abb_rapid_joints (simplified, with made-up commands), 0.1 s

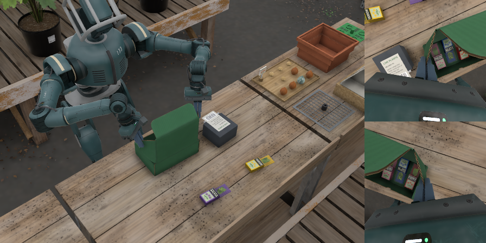R joints 99 39 -81 92 -91 84 24, 551 -138 183, 33 20 -92, 51 -86 0, 2. L joints 92 35 -70 85 -95 89 11, 574 143 184, 31 -23 -92, -61 -79 -1, 2. Torso joints 338. Base. Camera 1431 -716 1382, -52 47 -72, 65 76 2
T_ROB_R: MoveAbsJ [99.2,38.5,-80.8,92.3,-91.3,83.7,23.8], v10, fine, tool0;
T_ROB_R: g_MoveTo 2.2;
T_ROB_L: MoveAbsJ [92.0,35.3,-70.4,84.9,-95.3,88.8,11.3], v10, fine, tool0;
T_ROB_L: g_MoveTo 2.2;
Set_torso [338.3];
Set_base [0.0,0.0,0.0];

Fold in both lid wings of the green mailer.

T_ROB_R: MoveAbsJ [100.2,36.8,-82.1,94.2,-94.1,85.2,36.7], v80, fine, tool0;
T_ROB_R: g_MoveTo 0.0;
T_ROB_L: MoveAbsJ [92.8,34.4,-71.6,87.9,-98.4,89.7,24.1], v150, fine, tool0;
T_ROB_L: g_MoveTo 0.0;
